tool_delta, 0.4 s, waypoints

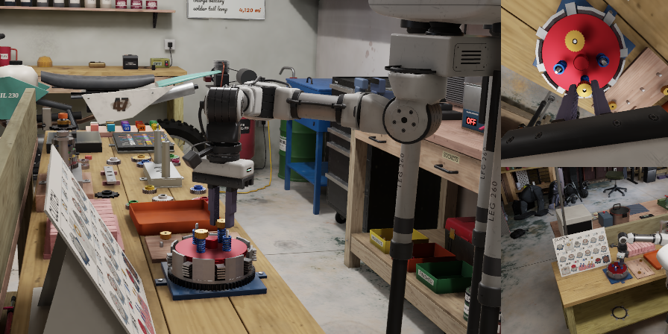R -46 398 1323, 0 100 0, -88 0 47, 23. Base. Camera 511, 1 22 98, 100 -2 0

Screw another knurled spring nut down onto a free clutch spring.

R500500502501500605477 B500500500
